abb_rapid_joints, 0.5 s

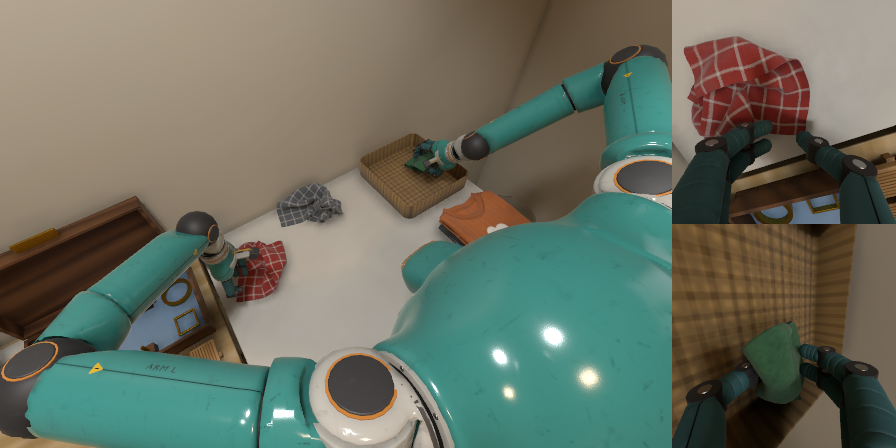R joints 85 80 -109 111 16 -37 101, 544 -354 841, 70 -1 -71, 71 1 70, 33, tips 0 -26 145, 12 24 146, -12 24 147. L joints 82 76 -85 104 -92 65 -160, 466 307 862, 8 -4 -100, -89 44 -8, 26, tips 0 22 145, 12 -21 147, -12 -21 147. Torso joints 473. Base. Camera 1 254 1545, 55 -27 -79, -53 -85 -8
T_ROB_R: MoveAbsJ [84.6,79.7,-108.7,110.8,16.2,-37.0,101.0], vmax, fine, tool0;
T_ROB_R: g_MoveTo 32.8;
T_ROB_R: Set_thumb [0.0,-25.6,145.4];
T_ROB_R: Set_index [11.5,24.2,146.4];
T_ROB_R: Set_middle [-11.5,24.4,146.7];
T_ROB_L: MoveAbsJ [82.0,76.4,-85.1,104.3,-91.6,64.8,-160.0], vmax, fine, tool0;
T_ROB_L: g_MoveTo 25.6;
T_ROB_L: Set_thumb [0.0,21.9,145.4];
T_ROB_L: Set_index [11.5,-20.6,146.8];
T_ROB_L: Set_middle [-11.5,-21.0,146.8];
Set_torso [473.2];
Set_base [0.0,0.0,0.0];

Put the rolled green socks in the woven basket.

T_ROB_R: MoveAbsJ [89.7,82.8,-111.3,114.5,24.8,-37.1,94.7], vmax, fine, tool0;
T_ROB_R: g_MoveTo 24.0;
T_ROB_R: Set_thumb [0.0,-19.9,144.2];
T_ROB_R: Set_index [11.5,19.5,145.4];
T_ROB_R: Set_middle [-11.5,19.8,145.6];
T_ROB_L: MoveAbsJ [82.0,76.4,-85.1,104.2,-91.6,64.8,-160.1], vmax, fine, tool0;
T_ROB_L: g_MoveTo 25.8;
T_ROB_L: Set_thumb [0.0,22.2,145.5];
T_ROB_L: Set_index [11.5,-20.9,146.9];
T_ROB_L: Set_middle [-11.5,-21.3,146.9];
Set_base [-0.1,0.0,0.0];
